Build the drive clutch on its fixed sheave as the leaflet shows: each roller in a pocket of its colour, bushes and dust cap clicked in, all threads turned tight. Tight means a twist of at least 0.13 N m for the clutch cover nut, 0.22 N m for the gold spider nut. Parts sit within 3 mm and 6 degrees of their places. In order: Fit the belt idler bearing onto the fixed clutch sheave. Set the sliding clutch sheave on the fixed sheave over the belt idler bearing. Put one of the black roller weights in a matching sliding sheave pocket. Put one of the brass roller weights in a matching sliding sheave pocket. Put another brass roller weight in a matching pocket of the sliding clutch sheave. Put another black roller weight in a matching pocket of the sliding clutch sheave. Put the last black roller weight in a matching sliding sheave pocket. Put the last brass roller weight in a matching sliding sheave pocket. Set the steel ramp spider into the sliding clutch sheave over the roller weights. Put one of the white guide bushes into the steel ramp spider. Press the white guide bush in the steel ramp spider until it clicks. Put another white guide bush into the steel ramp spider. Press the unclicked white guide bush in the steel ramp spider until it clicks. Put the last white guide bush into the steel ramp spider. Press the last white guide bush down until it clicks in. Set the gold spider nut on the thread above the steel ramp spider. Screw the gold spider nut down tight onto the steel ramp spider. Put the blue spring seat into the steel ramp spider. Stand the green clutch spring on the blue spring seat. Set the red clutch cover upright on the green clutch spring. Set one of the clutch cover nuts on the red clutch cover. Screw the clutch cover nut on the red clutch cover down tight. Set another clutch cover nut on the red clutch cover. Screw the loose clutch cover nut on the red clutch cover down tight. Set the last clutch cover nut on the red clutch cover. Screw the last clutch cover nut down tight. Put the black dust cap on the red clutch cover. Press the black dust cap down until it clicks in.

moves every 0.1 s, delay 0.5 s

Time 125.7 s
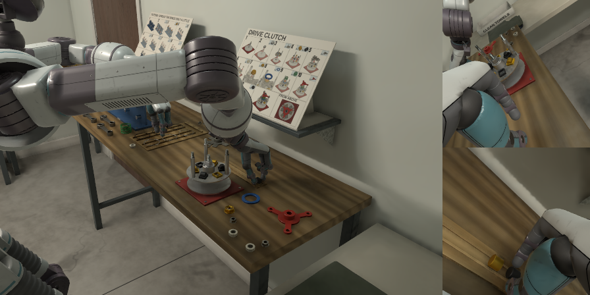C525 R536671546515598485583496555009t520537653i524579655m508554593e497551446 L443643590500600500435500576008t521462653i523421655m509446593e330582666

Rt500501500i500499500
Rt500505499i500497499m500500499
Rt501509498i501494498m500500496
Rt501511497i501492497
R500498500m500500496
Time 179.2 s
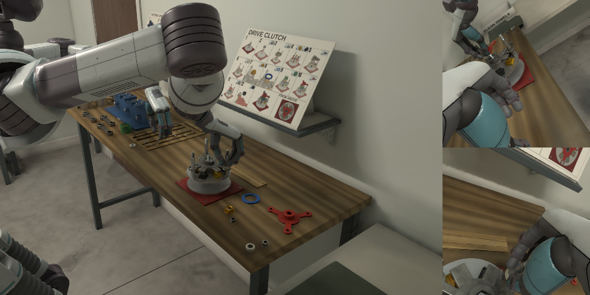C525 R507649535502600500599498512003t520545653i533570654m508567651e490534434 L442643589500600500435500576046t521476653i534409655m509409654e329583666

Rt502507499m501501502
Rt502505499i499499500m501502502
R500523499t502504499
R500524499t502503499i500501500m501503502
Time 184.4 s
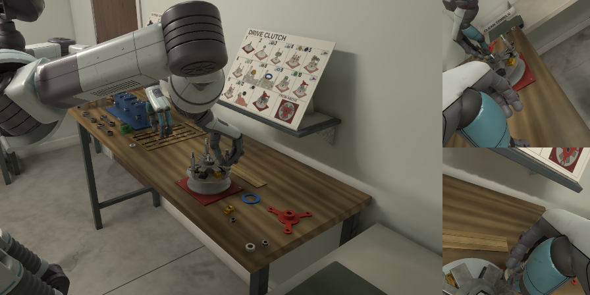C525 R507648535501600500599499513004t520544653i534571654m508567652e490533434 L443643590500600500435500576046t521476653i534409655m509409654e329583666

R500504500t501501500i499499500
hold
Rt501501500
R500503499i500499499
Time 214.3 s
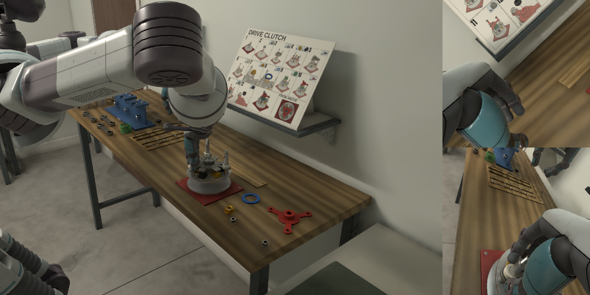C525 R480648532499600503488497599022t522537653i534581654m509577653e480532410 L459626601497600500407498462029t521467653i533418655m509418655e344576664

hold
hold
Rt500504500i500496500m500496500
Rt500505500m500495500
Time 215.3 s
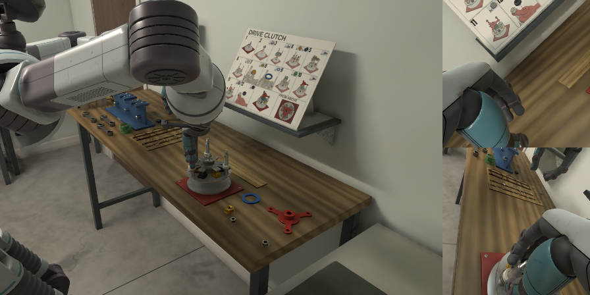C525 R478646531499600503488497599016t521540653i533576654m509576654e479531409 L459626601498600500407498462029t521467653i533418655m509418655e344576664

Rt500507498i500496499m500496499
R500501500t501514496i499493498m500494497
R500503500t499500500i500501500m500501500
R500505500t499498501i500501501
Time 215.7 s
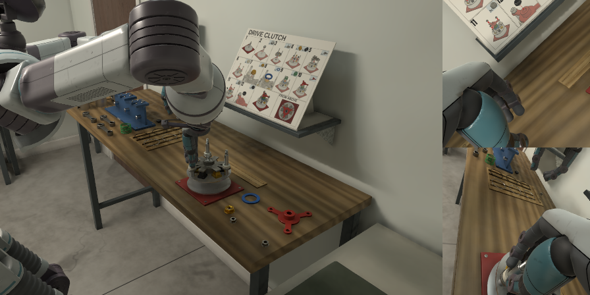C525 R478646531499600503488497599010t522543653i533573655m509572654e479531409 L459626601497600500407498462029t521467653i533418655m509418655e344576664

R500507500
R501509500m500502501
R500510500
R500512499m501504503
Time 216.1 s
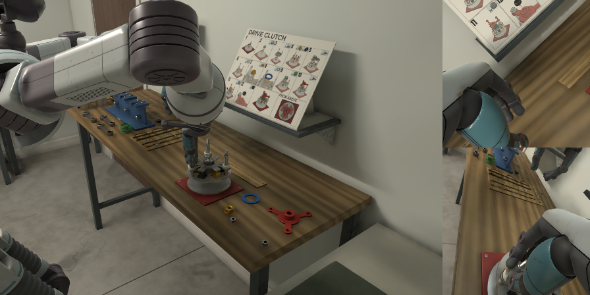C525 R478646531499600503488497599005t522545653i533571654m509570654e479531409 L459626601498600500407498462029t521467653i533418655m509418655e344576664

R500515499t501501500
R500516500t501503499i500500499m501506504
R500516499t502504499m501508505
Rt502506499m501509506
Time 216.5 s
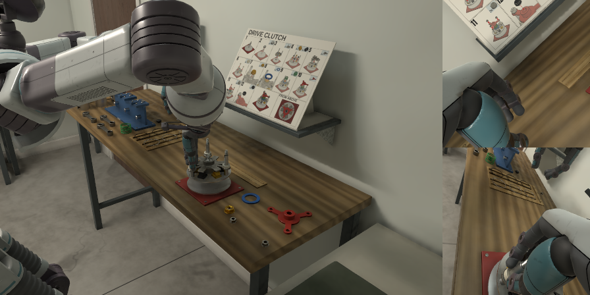C525 R478648531500600504488496599008t521542654i533571655m509569652e480531410 L458626601498600500407498462029t521467653i533418655m509418655e344576664

Rt502505499i500501500m501511506
Rt502508498i500499500m500506504
Rt502511497i500497499m500504503
R501509499t502508498i500499500m500505504
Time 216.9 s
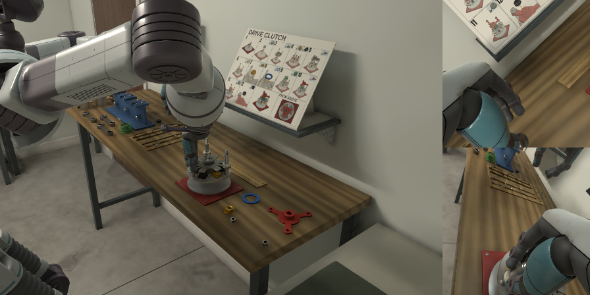C525 R478649532501600504488496599009t520540654i533571654m509567651e480530412 L458626601498600500407498462029t521467653i533418655m509418655e344576664

R501501499t501500499i500506500m501509504
R501491500t501493500i500512501m501513504
R500482501t501491500i500511500m501514503e494497490
R500471501i500507501m500511502
R499463500m500504500
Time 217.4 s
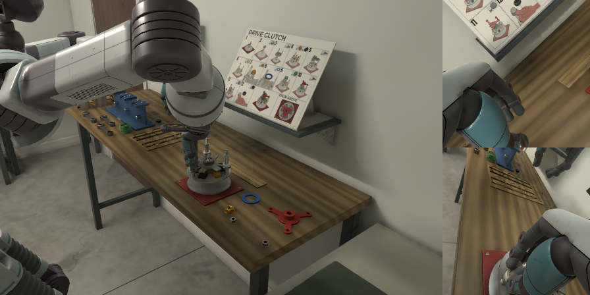C525 R478649531501600503487497599007t521542653i533570654m508568651e480530412 L458626601498600500407498462029t521467653i533418655m509418655e344576664

R499465499t500499500m500501500
R500472499m500499500
R501484500
R501493501
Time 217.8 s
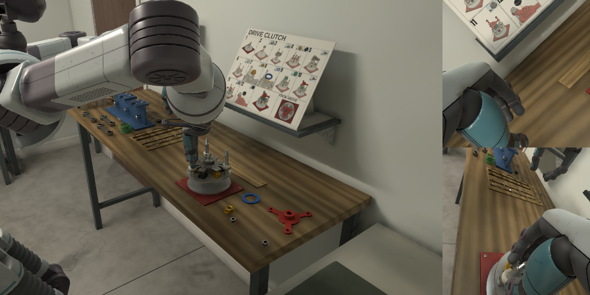C525 R479642532500600503488497599027t521534653i533582654m509582654e478530407 L459626602498600500407498462029t521467653i533418655m509418655e344576664

hold
hold
hold
Rt500498501i500504501m500498499
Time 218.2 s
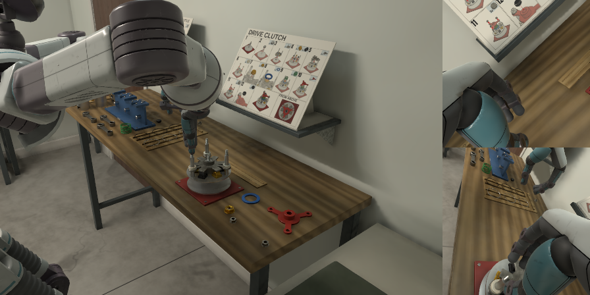C525 R478630531499600503488497599029t521533653i533583655m509583655e474530401 L459626601498600500407498462029t521467653i533418655m509418655e344576664

Rt500486503i498517503m498486489
R500501500t499469502i494533502m498477469
Rt500462499i490538497m499477453
Rt500466496i491529495m501488455
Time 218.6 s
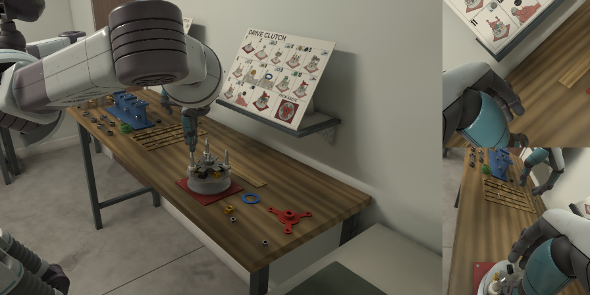C525 R478630531499600503488497599029t521533653i533583655m509583655e474530401 L459626601498600500407498462029t521467653i533418655m509418655e344576664

Ri494515495m501496471
hold
Rm501498495
hold
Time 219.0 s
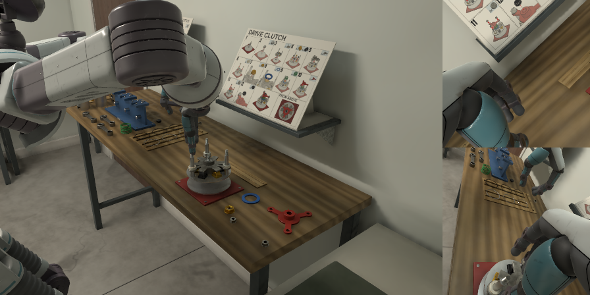C525 R478630531499600503488497599068t521500655i526619656m508557614e474530401 L459626601498600500407498462029t521467653i533418655m509418655e344576664

hold
Rm500500499
hold
hold
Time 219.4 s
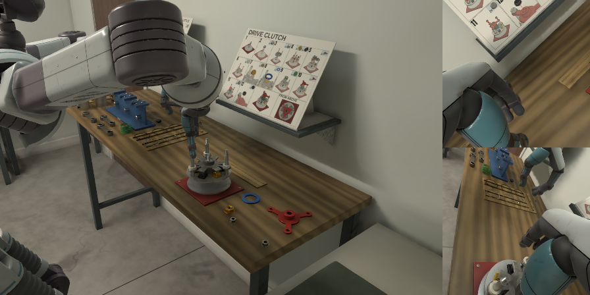C525 R478630531499600503488497599084t521486652i522626654m508555595e474530401 L459626601498600500407498462029t521467653i533418655m509418655e344576664

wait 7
R510499494499498500500t500508502i499497501
R521499487499495500500t500511502i499493501
R531505478499492500500t500514501i499490500
R535514473499490500500t500512500i500491499
R534525471499489500500t500509499
R530533473499489500500t500509500i500495499
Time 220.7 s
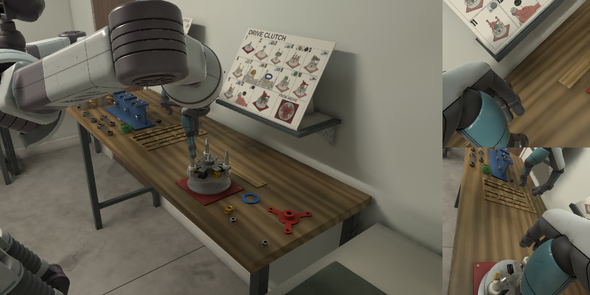C525 R480630531500600503487497599082t521487652i522625654m509554593e474531401 L459626601498600500407498462029t521467653i533418655m509418655e344576664

R527538474499490499500t500510500i500493500
R526538475499490499500t500511500i500490500
R524537475498490499500t500511500i500489500
R523535476498491499500t500510500i500489500
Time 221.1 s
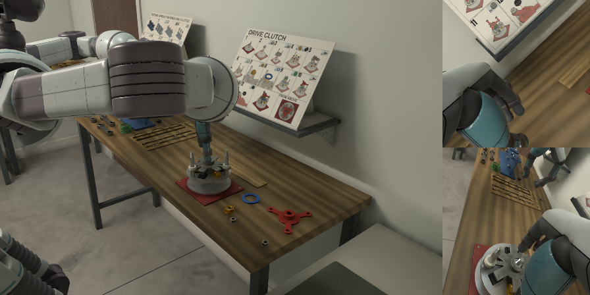C525 R494637519499600502472498596059t521505653i522612654m509554593e474546393 L459626601498600500407498462029t521467653i533418655m509418655e344576664

R519528481499493500500t500509500i500489500
R514520486499495500500t500509500i501489500
R507510493t500500499i500498500
R501504498499499499500t501506499i501493499m500500497
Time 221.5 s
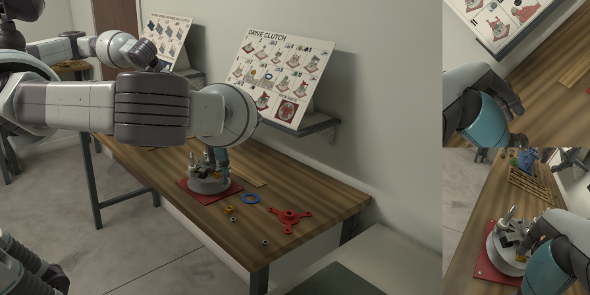C525 R505652509500600500458499591040t521517653i521601654m509554593e476554392 L459626601498600500407498462029t521467653i533418655m509418655e344576664

Rt500499500i500499500m499500500
Rt500502500i500498500m500500501
Rt500501500i500499500m500500501
Rt501508499i501492499m500500497
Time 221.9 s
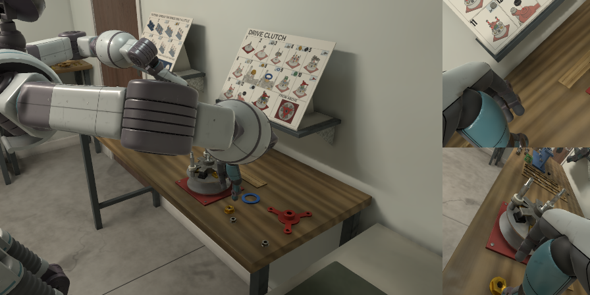C525 R509659504500600500453500588028t521524653i522591654m509554593e478557394 L459626601497600500407498462029t521467653i533418655m509418655e344576664

R501502500t500501500i500499500m500500501
R501509500t500503500i500497500m500500501
R500518501t499497501i499504501
R500526501501499501500
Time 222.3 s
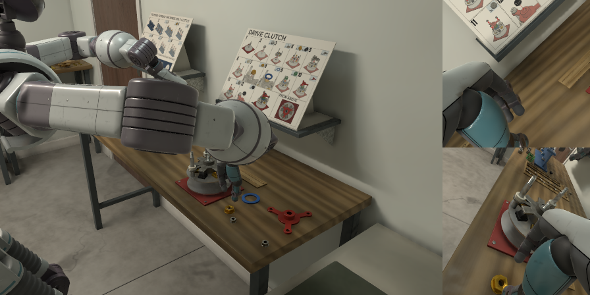C525 R509659504500600499453501588024t522527653i522588654m509554592e478557394 L459626601498600500407498462029t521467653i533418655m509418655e344576664

R500528501
R501524500
R501516501
R499508500
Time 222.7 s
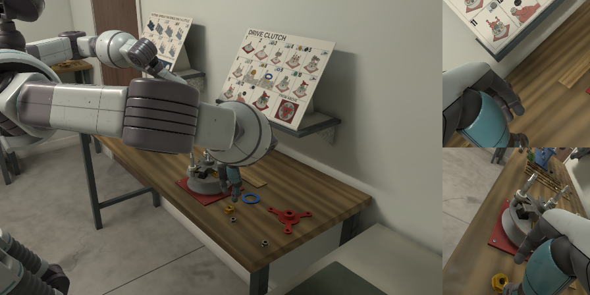C525 R510663504500600499453501588020t522530653i523586654m509554593e479557395 L459626601498600500407498462029t521467653i533418655m509418655e344576664

R499503500
hold
hold
R500501499t500503500i500498500
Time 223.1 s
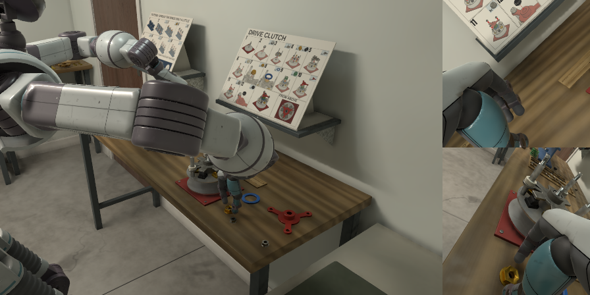C525 R510673505499600500452499588023t521528653i522588655m509554593e482560399 L459626601497600500407498462029t521467653i533418655m509418655e344576664

R500500499t500506500i501495500
hold
R500500500t500505500i501495500
Rt500504500i500495500
Rt500504500i500495500
Rt500504500i500495500
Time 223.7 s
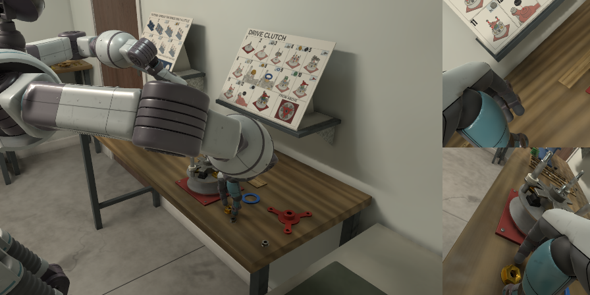C525 R510672504499600501452499588020t521530653i522587655m509554593e481560399 L459626601497600500407498462029t521467653i533418655m509418655e344576664

R500500500t500501500i500498500
Rt500504499i501495499m500500499
Rt500508498i501492498m500499496
R500498500t501509497i502491497
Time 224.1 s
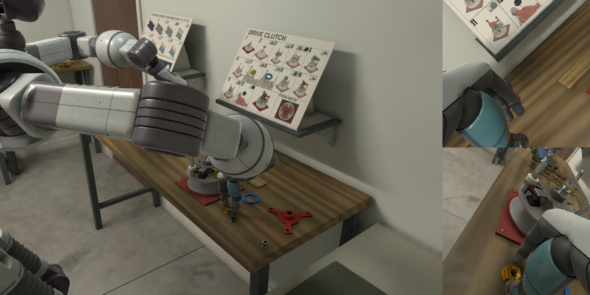C525 R510672504500600500452499588012t522535653i523581655m509554593e481560399 L459626601498600500407498462029t521467653i533418655m509418655e344576664

R500490500i501491497m500500496
R499479502t501510498i501490498m500500496
R495468509500497500500m500500496
R491462517500494500500m500500496
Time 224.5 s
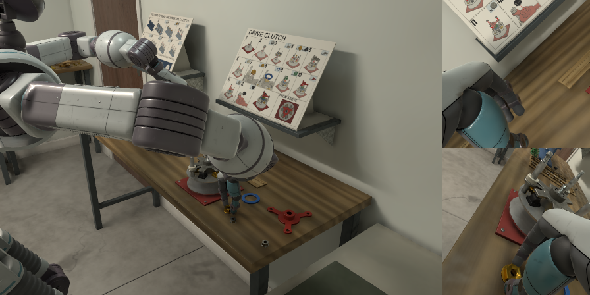C525 R510672504500600500452499588010t521536653i523579655m509554590e481560399 L459626601497600500407498462029t521467653i533418655m509418655e344576664

R488458523500491500500
R486458526499490500500m500500496
R486459529499490500500e507475520
R485462532500491500500m500500496e509475526
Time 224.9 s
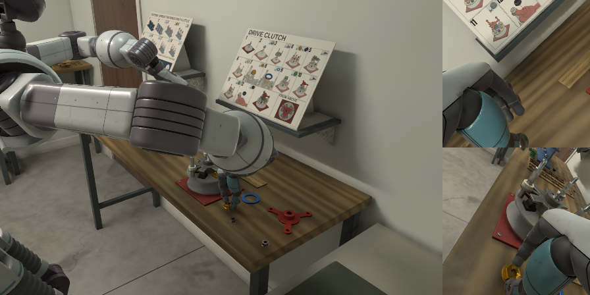C525 R508663506500600501450499587010t521536653i523579655m509554585e480558397 L459626601497600500407498462029t521467653i533418655m509418655e344576664

R485468537500493500500
R484476541500494500500m500501498
R484487543500494500500
R483498542500494501500
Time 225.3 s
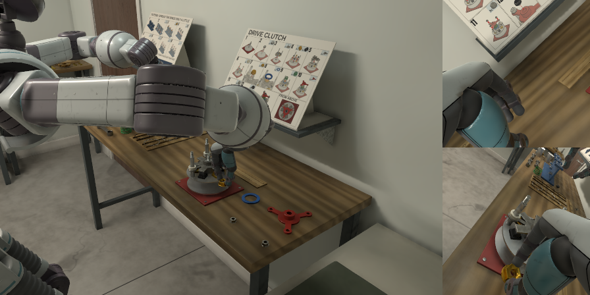C525 R503648516500600500440500580010t521537653i523579655m509554582e482550403 L459626601497600500407498462029t521467653i533418655m509418655e344576664

R486504534500494501500
R489504524500496500500
R494502512501498500500
hold
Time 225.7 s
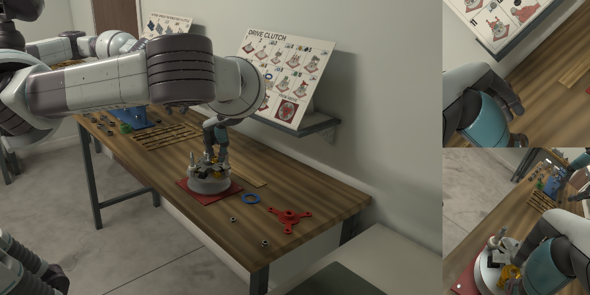C525 R496638534501600500432501573010t521537653i523579655m509555579e487541416 L459626601497600500407498462029t521467653i533418655m509418655e344576664

R500500499501500500500
hold
hold
hold
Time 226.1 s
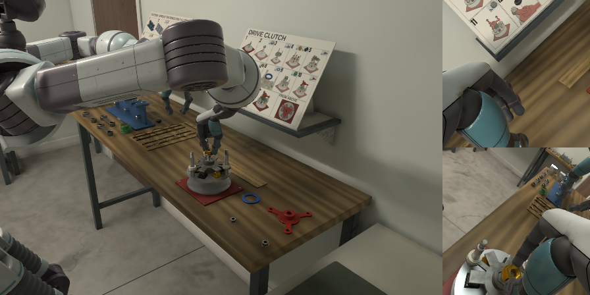C525 R492639543500600499428501569010t521537653i523579655m509555579e490540428 L459626602497600500407498462029t521467653i533418655m509418655e344576664

R501502499501500501500
R501505499501500503500
R501507499501500503500
R500506500
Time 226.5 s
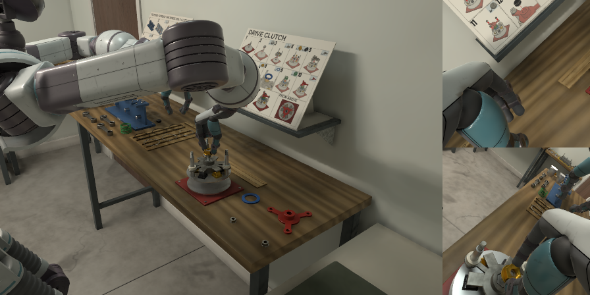C525 R492639543500600500428500569010t521537653i523579655m509555579e490540428 L459626601497600500407498462029t521467653i533418655m509418655e344576664

R500503500
hold
hold
hold
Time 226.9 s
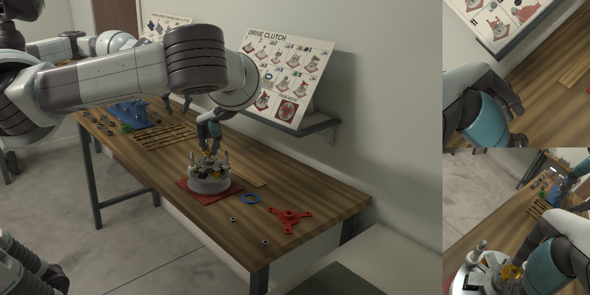C525 R492641542497600501428497569010t521537653i523579655m509555579e491542428 L459626601497600500407498462029t521467653i533418655m509418655e344576664

hold
R500500501e501506498
Re502515494
Re502519491
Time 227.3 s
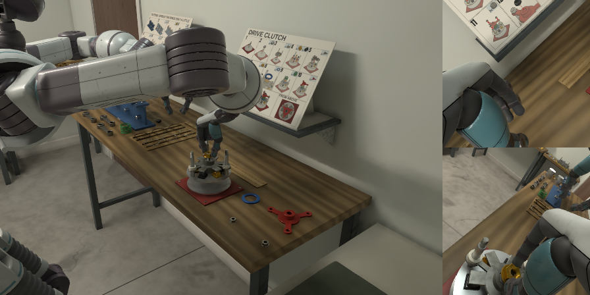C525 R492642542497600501428497569010t521536653i523579655m509555579e491543427 L459626601498600500407498462029t521467653i533418655m509418655e344576664

Re502518491
Re501518492 Le500499500
Re501519492
R500503500
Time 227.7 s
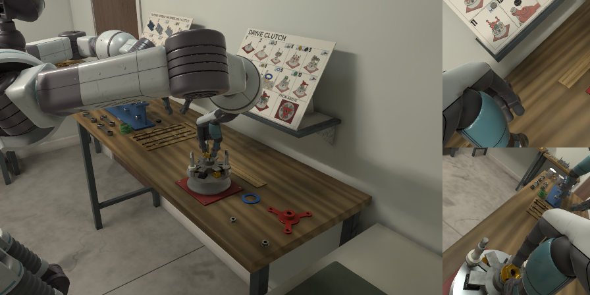C525 R492642543497600501428497569010t521536653i523579655m509555579e491545426 L459626601498600500407498462029t521467653i533418655m509418655e344576664

R500505500
R500506501
R500507501500502500500
R500505500500515500500
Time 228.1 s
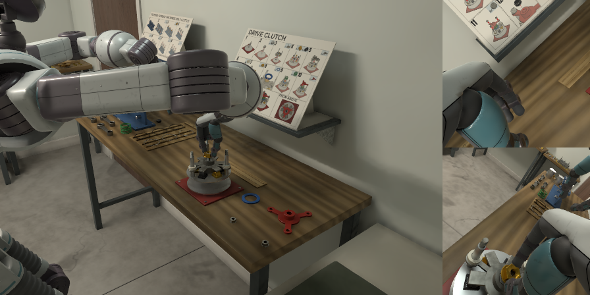C525 R492642542497600501428497569010t521536654i523579655m509555579e492553423 L459626601498600500407498462029t521467653i533418655m509418655e344576664

R501503500501530500500
R500502499501537500500
R500502499501537500500
R500502499501533500500
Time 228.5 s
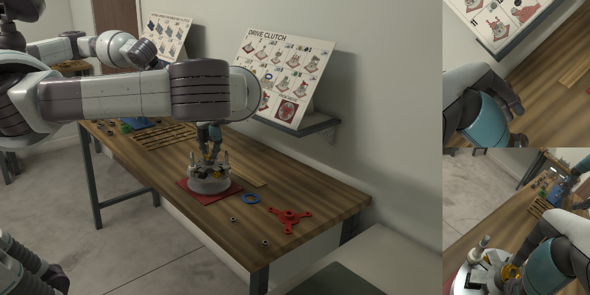C525 R492644542497600501429497570010t522536654i523578655m509555579e492555423 L459626601498600500407498462029t521467653i533418655m509418655e344576664

R499501500501527499500t503511497m500501500
R499502500500522499500
R499502500500520500500
R499501500500519500500e495472510
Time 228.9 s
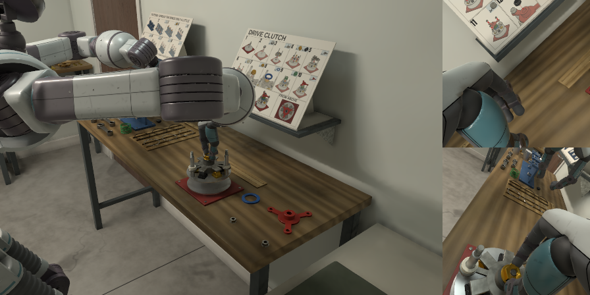C525 R492644542498600502466497594010t520536653i523578655m509555579e488550414 L459626601498600500407498462029t521467653i533418655m509418655e344576664

R498501500500519500500e497488504
R498502500500519500500e500509493
R498502500501519500500e502527486
R498501500501519500500t506511498e502532482
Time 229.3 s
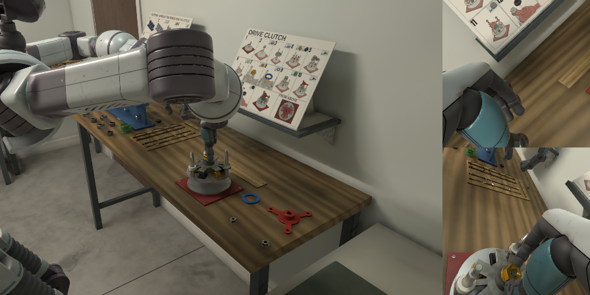C525 R493644542499600503499497600011t520536653i523578655m509556579e485538414 L459626601497600500407498462029t521467653i533418655m509418655e344576664

R499501500500523500500e503530487
R498501500500529500500
R498500500500530499500
R498500501501519499500
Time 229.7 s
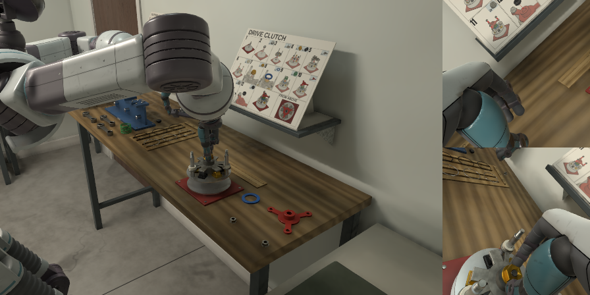C525 R492644542500600503525498597011t519536653i523578655m509556579e484539412 L459626601497600500407498462029t521467653i533418655m509418655e344576664

hold
R499500501
hold
R500500501
